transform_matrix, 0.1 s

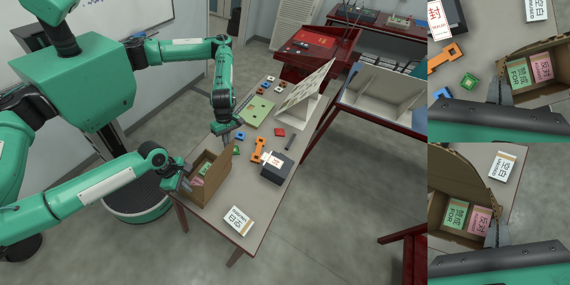R 618 -64 174, 42 19 -89, 42 -91 0, 2. L 626 188 177, 29 -13 -95, -43 -90 0, 2. Base. Camera 847 -276 826, -33 53 -78, 83 56 3
right matrix: 0.809 0.416 0.415 0.618 0.370 -0.909 0.191 -0.064 0.457 -0.001 -0.889 0.174; gripper: 0.002
left matrix: 0.857 -0.427 0.288 0.626 -0.406 -0.904 -0.133 0.188 0.317 -0.003 -0.948 0.177; gripper: 0.002
base: 0.000 0.000 0.000

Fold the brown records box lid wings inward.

right matrix: 0.847 0.277 0.453 0.613 0.247 -0.961 0.125 -0.056 0.470 0.006 -0.883 0.172; gripper: 0.004
left matrix: 0.902 -0.289 0.320 0.622 -0.275 -0.957 -0.089 0.180 0.332 -0.008 -0.943 0.177; gripper: 0.004
